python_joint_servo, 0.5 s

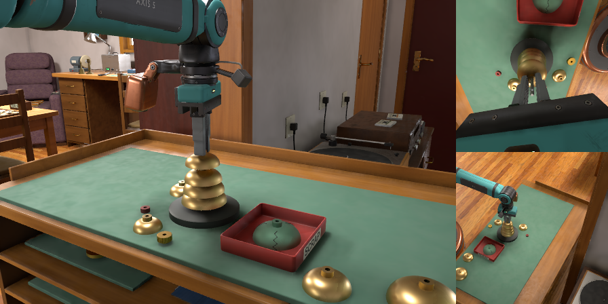R joints -3 7 88 0 85 -100, 734 35 144, 0 0 -100, -98 -22 0, 15. Camera 137 -337 341, 85 45 -28, 47 -89 -1
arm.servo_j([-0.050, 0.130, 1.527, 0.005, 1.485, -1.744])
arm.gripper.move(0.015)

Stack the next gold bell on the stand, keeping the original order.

arm.servo_j([-0.050, 0.129, 1.550, 0.006, 1.462, -1.745])
arm.gripper.move(0.000)
